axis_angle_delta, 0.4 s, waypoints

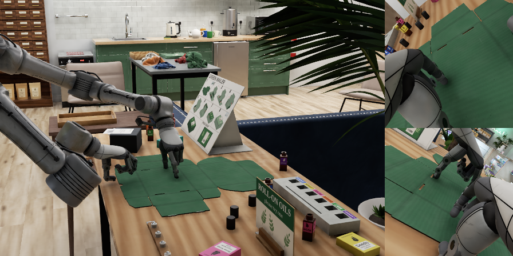R 493 28 18, 24 12 -96, 97 2 24, 27, tips 15 20 122, 17 81 123, 6 47 80, -11 44 71. L 661 48 17, 1 -1 -100, -18 98 -1, 59, tips 10 1 134, 15 -100 136, 7 -48 69, -11 -47 61. Base. Camera 330 -1430 571, 26 93 -26, 96 -27 -1

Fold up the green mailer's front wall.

right position: 0.2 -0.1 -1.0; rotation: 0.64 -0.23 -0.73 0.8; thumb: 0.0 0.1 0.0; index: 0.0 -0.1 0.0; middle: 0.0 0.0 0.0; ring: 0.0 0.0 -0.1
left position: -0.3 0.3 -2.0; rotation: 0.41 0.82 0.40 1.1; gripper: 4.5; thumb: 0.0 -0.9 0.1; index: 0.1 0.5 0.1; middle: 0.0 0.0 0.1; ring: 0.0 0.1 0.1
base: 0.0 0.0 0.0
